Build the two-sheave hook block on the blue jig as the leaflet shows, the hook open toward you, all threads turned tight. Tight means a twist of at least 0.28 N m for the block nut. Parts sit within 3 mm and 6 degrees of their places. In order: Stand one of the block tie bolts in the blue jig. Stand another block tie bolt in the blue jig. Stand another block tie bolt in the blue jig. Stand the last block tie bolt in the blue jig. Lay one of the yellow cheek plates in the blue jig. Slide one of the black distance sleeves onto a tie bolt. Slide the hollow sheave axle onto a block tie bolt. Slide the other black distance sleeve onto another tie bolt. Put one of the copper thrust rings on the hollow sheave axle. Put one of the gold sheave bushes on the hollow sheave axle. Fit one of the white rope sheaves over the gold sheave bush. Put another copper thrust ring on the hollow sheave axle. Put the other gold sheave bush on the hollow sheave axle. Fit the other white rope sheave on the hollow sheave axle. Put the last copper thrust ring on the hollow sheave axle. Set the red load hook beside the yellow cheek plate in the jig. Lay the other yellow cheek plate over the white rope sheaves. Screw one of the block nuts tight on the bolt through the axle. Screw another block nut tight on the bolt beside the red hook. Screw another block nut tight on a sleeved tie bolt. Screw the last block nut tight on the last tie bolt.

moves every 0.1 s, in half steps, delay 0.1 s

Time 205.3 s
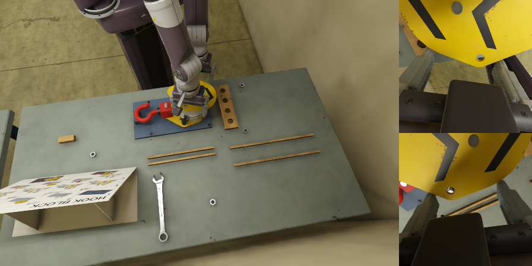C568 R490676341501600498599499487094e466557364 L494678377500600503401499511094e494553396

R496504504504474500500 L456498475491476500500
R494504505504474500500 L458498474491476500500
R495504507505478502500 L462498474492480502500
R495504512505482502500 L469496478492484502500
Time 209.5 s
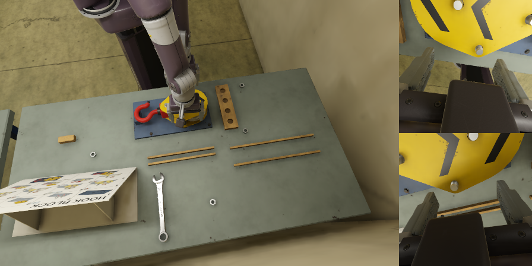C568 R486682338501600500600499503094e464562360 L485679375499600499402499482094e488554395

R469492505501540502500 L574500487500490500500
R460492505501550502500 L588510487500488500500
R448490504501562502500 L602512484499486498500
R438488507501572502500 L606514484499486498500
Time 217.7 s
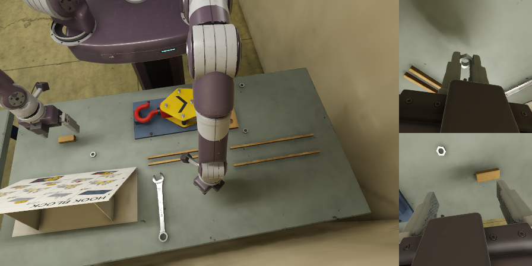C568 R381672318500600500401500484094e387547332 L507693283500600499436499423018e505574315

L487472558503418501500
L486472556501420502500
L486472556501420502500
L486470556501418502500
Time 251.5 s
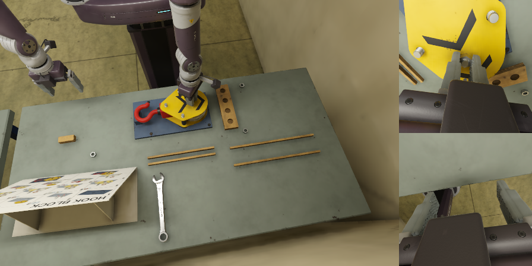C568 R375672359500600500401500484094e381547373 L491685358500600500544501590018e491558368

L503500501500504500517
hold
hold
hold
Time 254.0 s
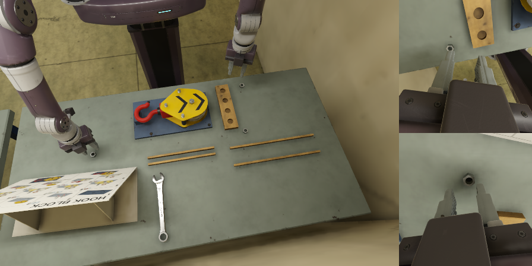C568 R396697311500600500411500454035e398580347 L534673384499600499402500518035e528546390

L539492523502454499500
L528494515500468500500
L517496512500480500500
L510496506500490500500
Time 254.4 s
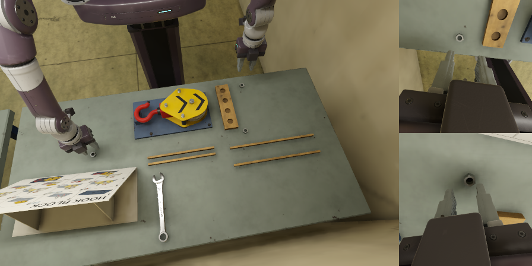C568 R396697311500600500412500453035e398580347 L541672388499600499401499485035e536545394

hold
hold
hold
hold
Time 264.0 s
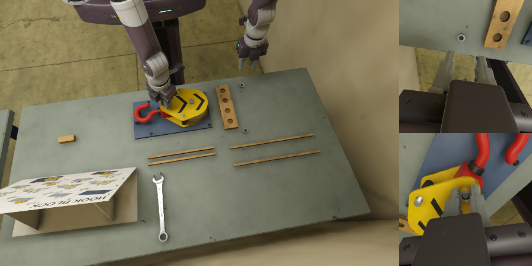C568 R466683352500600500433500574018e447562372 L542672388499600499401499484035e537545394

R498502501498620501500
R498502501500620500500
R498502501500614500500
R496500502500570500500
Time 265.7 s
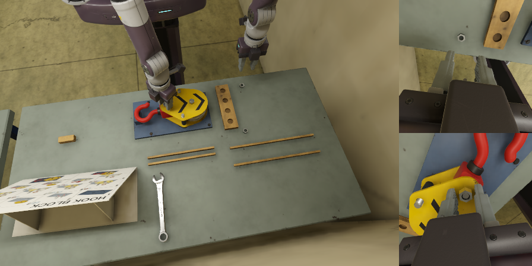C568 R466683352500600500414500552029e447562372 L542672388499600499401499484035e536545394

R496500502500384500500
R496498502500384500500e495502503
R496498502502382499500
R498498501502384499500
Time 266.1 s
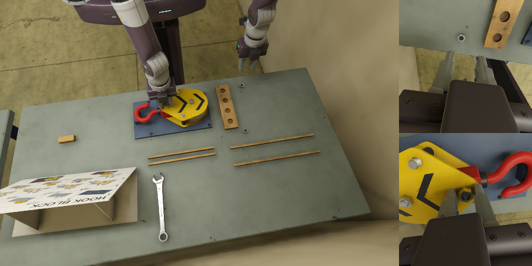C568 R466683352500600500405500469029e447562373 L542672388499600499401499484035e536545394

R498498501500384500500
R498498501500384500500
R496498502500384500500
R496500502500382500500
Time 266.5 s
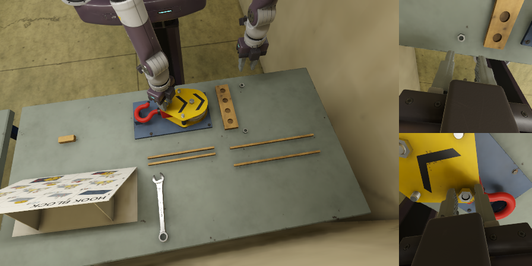C568 R466683352500600500472500404029e446562373 L542672388499600499401499484035e536545394

R498498501499384498500
R499498503499384498500
R496498502500384500500
R496498502500382500500
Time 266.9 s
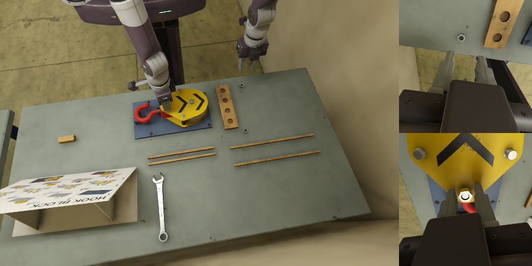C568 R466683352500600500554500416029e447562373 L542672388499600499401499484035e536545394

R498498501500384500500
R498498501500384500500
R498498501500384500500
R498498501500392500500
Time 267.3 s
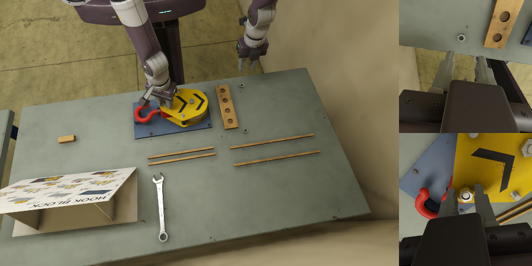C568 R466683352500600500599500486029e447562373 L542672388499600499401499484035e536545394

R499498503500430500500
R499498503500474500500
hold
hold
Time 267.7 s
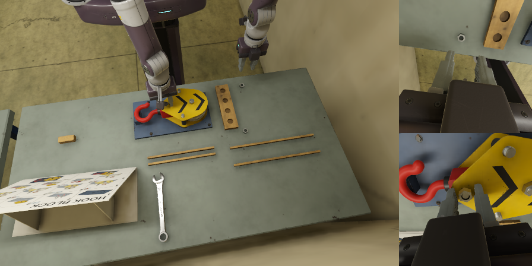C568 R466683352499600500596501528029e447562373 L542672388499600499401499484035e536545394

R496500502499508498471
R496500502499520498500
R498498501500558500500
R498498501500596500500
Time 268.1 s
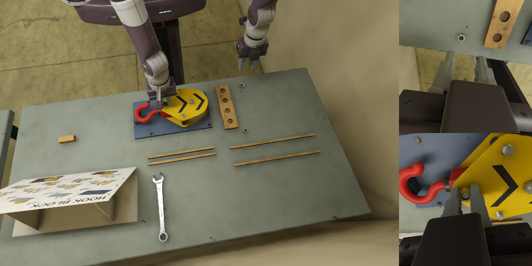C568 R466683352500600500599500517018e447562373 L542672388499600499401499484035e536545394

R498498501500614500500
R498498501500618500500
R498498501500616500500
R498498501498616501500
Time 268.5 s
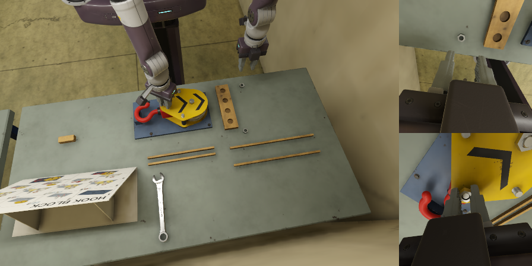C568 R466683352500600500579500439018e447562372 L542672388499600499401499484035e536545394

R498498501498616501500
R496498502500616500500
R496498502500618500500
R496498502500616500500
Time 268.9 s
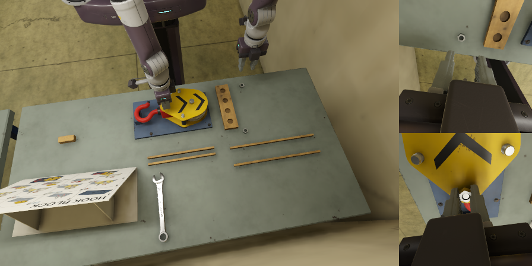C568 R466683352500600500516500401018e447562372 L542672388499600499401499484035e536545394

R496498502500618500500
R496498502500618500500
R498498501501616502500
R498498501501616502500
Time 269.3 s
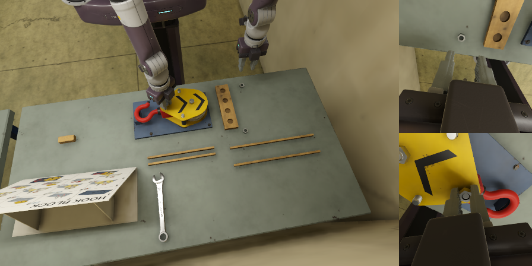C568 R466683352500600500428500431018e447562372 L542672388499600499401499484035e536545394

R496498502500618500500
R496498502500618500500
R496498502500616500500
R496498502500616500500
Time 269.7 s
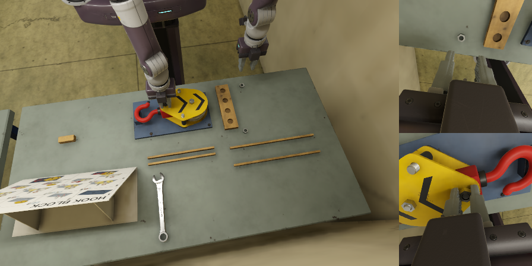C568 R466683352500600500401500510018e447562372 L542672388499600499401499484035e536545394

R499498503500618500500e496504506
R499498503500618500500
R498498501500616500500
R498498501500616500500
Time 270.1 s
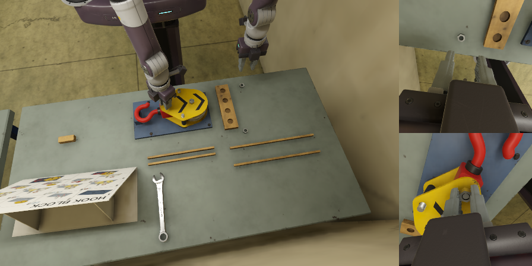C568 R466684352500600500434500576018e446563373 L542672388499600499401499484035e536545394

R498498501500616500500
R498498501500610500500
R498498501500570500500
hold
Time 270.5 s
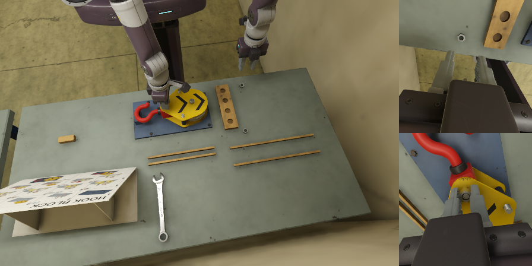C568 R466684352500600500513500599018e446563373 L542672388499600499401499484035e536545394

hold
hold
R498498501500494500511
R498498501500480500500
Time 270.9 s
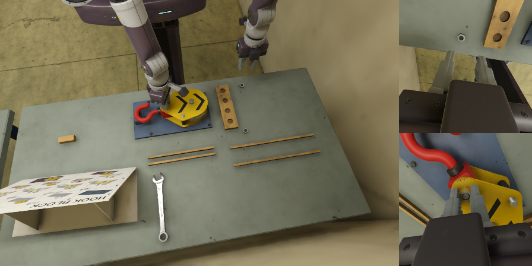C568 R466684352500600500523500597018e446563373 L542672388499600499401499484035e536545394

R497498504500442500500
R497498504500404500500
R496498502500386500500
R498500501500384500500
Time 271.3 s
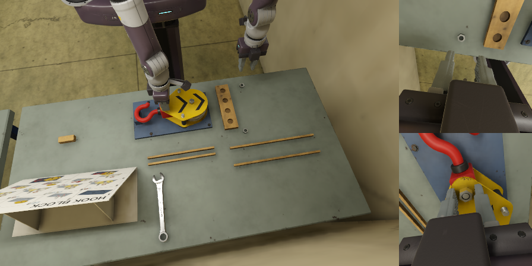C568 R466683352500600500473500596029e446562373 L542672388499600499401499484035e536545394

R498500501502384499500
R498498501502384499500
R496498502502382499500
R496498502499382498500
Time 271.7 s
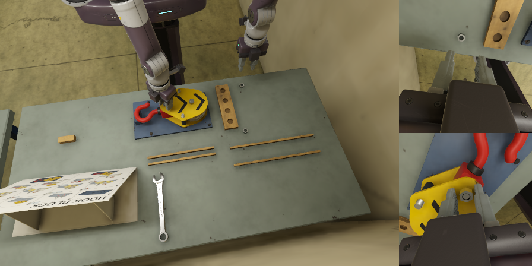C568 R466684352500600500415500552029e447563373 L542672388499600499401499484035e536545394

R498498501499384498500
R499498503500384500500
R499498503500382500500
R498498501500382500500
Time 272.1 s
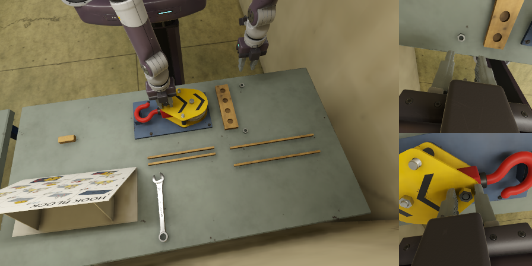C568 R466684352500600500405500469029e447562373 L542672388499600499401499484035e536545394

R498498501500382500500
R496500502500382500500
R496500502500384500500
R496498502500384500500
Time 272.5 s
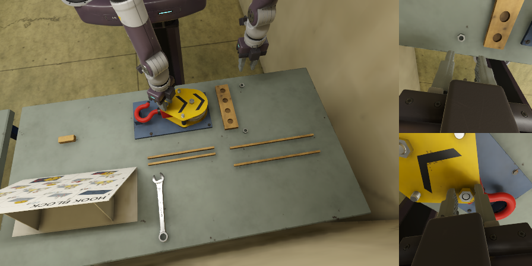C568 R466684352500600500462500408029e447562373 L542672388499600499401499484035e536545394

R498498501500382500500
R498498501500382500500
R498498501500382500500
R498498501500382500500
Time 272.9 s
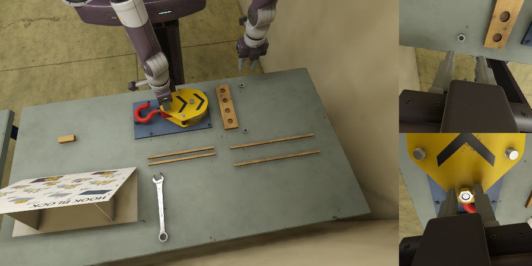C568 R466684352500600500554500416029e447562372 L542672388499600499401499484035e536545394

R498498501500382500500
R496498502500382500500
R496498502501384497500
R498498501501392497500
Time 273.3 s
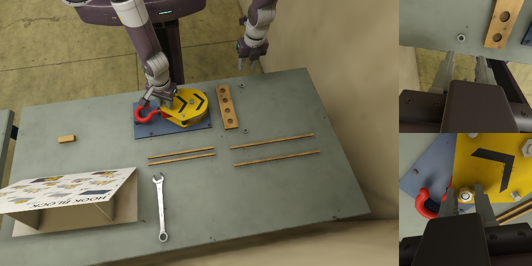C568 R466684352499600500597501476029e447562372 L542672388499600499401499484035e536545394

R498498501500430500500
hold
hold
hold
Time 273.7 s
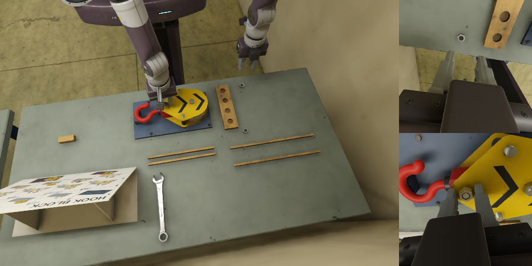C568 R466683352500600500596500528029e447562372 L542672388499600499401499484035e536545394

R499500503499508498471
R497500504499520498500
R496498502500556500500
R496498502500594500500
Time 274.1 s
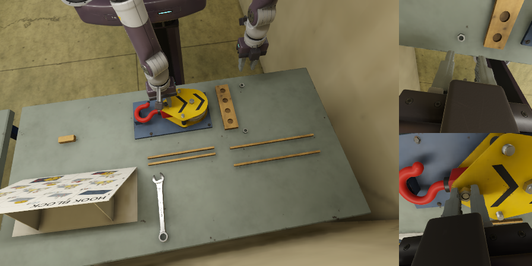C568 R466684352500600500598500522018e447562372 L542672388499600499401499484035e536545394

R496498502500614500500
R498498501500616500500
R499498503501618502500
R499498503500618500500
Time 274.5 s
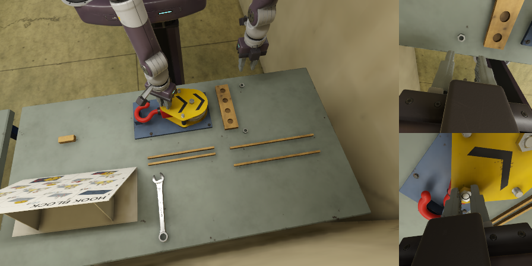C568 R466684352500600500586500449018e447562372 L542672388499600499401499484035e536545394

R498498501500616500500
R498498501500616500500
R498498501500618500500
R498498501500618500500
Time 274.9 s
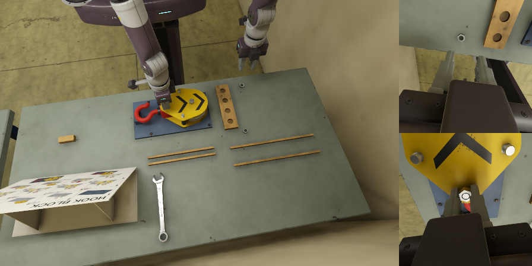C568 R466684352500600500516500401018e447562372 L542672388499600499401499484035e536545394

R498498501500616500500
R498498501500616500500
R498498501500618500500
R498498501500618500500
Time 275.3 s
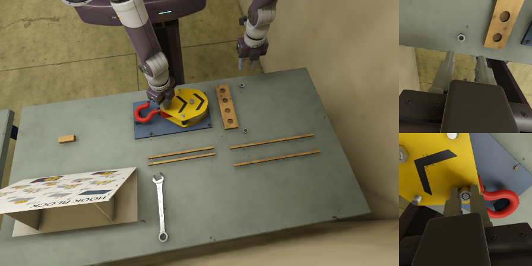C568 R466684352500600500436500423018e447562372 L542672388499600499401499484035e536545394

R498498501500616500500
R498498501500618500500
R498498501500616500500
R498498501498618501500
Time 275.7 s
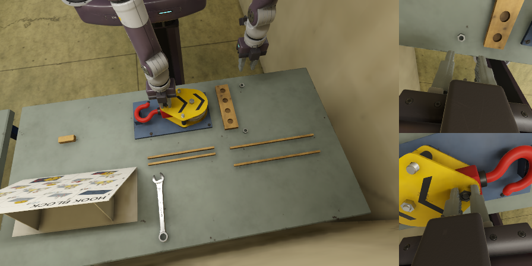C568 R466684352500600500401500511018e447563372 L542672388499600499401499484035e536545394

R498498501498616501500
R496498502500618500500
R496498502499616498500
R496498502498616501500
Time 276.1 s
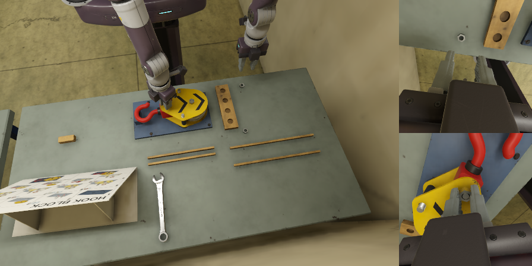C568 R466684352500600500443500582018e447562372 L542672388499600499401499484035e536545394

R498498501498618501500
R496498502500608500500
R496498502500570500500
R496498502500526500500
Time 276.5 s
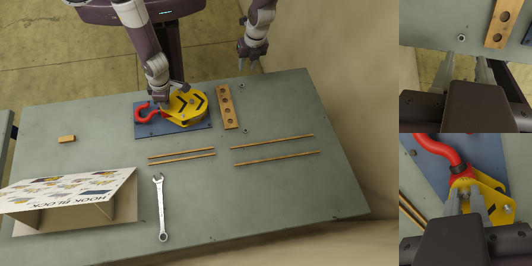C568 R466684352500600500519500598018e447562372 L542672388499600499401499484035e536545394

hold
hold
hold
R496498502500494500511
R496498502500480500500
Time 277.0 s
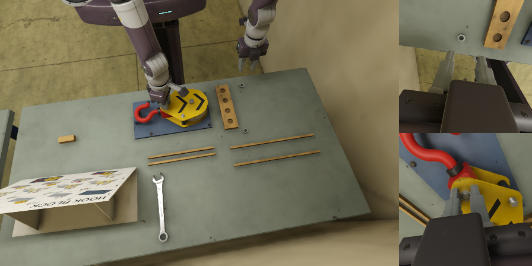C568 R466684352500600500523500597018e447562372 L542672388499600499401499484035e536545394

R498498501500442500500
R498498501500404500500
R498498501500388500500
R499498503500382500500
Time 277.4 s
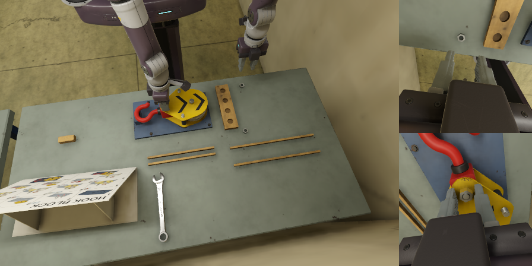C568 R466684352500600500484500599029e447562372 L542672388499600499401499484035e536545394

R499498503500382500500
R498498501500384500500
R496500502502384499500
R496500502502382499500
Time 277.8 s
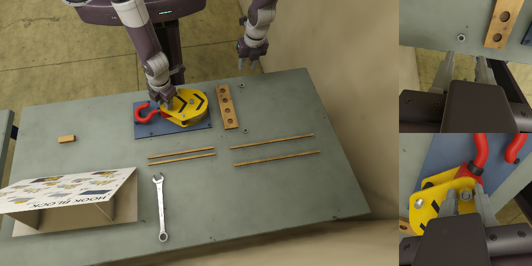C568 R466684352500600500415500553029e447562372 L542672388499600499401499484035e536545394

R498498501500384500500
R498498501500382500500
R498498501500382500500
R496498502500382500500
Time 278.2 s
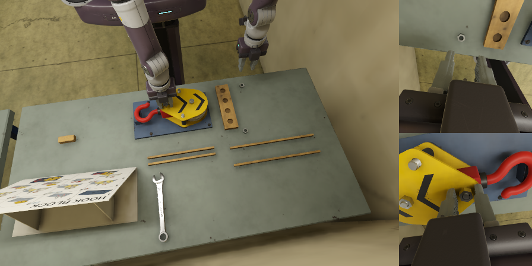C568 R466684352500600500409500459029e447562372 L542672388499600499401499484035e536545394

R496498502500384500500
R498500501502384499500
R498500501502384499500
R498498501500384500500
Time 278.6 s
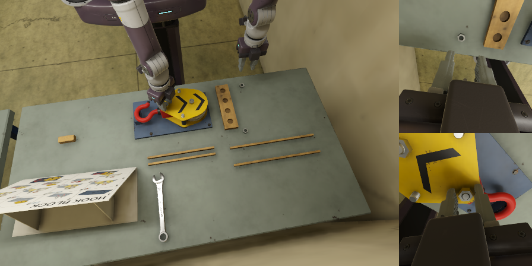C568 R466684352500600501471500404029e447563372 L542672388499600499401499484035e536545394

R498498501499382498500
R497498504499384498500
R497498504500384500500
R498498501500382500500
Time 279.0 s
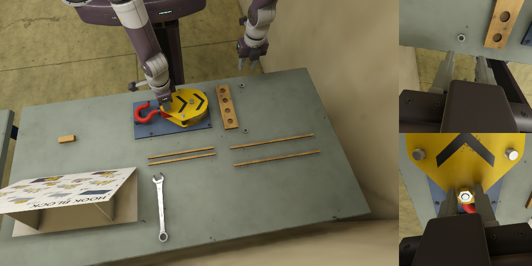C568 R466684352500600500554500416029e447562372 L542672388499600499401499484035e536545394

R498498501500382500500
R498498501500384500500
R498498501499384498500
R496498502499392498500
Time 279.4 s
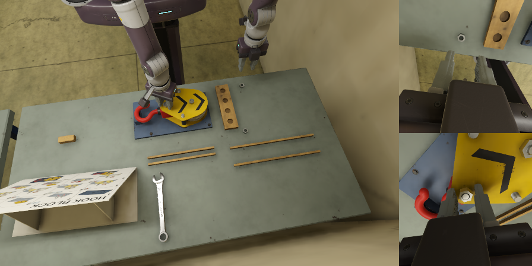C568 R466684352500600500599500486029e447562372 L542672388499600499401499484035e536545394

R496498502500430500500
R498500501500474500500
R498500501
hold
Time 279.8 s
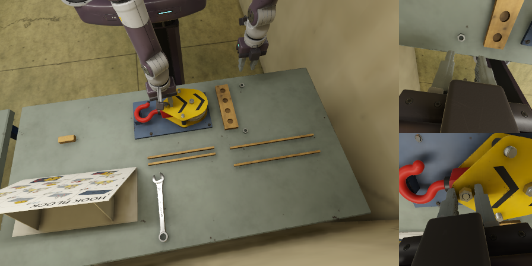C568 R466684352500600500596500528029e447562372 L542672388499600499401499484035e536545394

R498498501500502500471
R499498503500506500500
R499498503500520500500
R496498502500558500500
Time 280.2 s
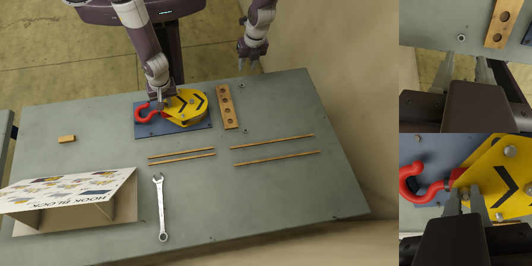C568 R466684352500600500597500525018e447562372 L542672388499600499401499484035e536545394

R496498502500594500500
R499498503500614500500
R499498503500616500500
R498498501500618500500
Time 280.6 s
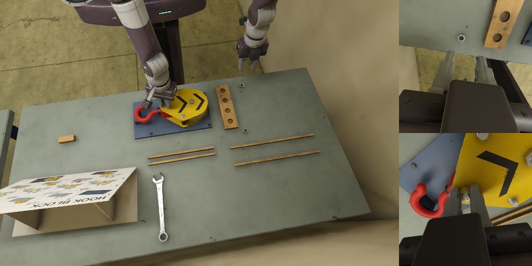C568 R466684352500600500595500468018e447562372 L542672388499600499401499484035e536545394

R498498501500616500500
R499498503498616501500
R499498503498616501500
R498498501500616500500
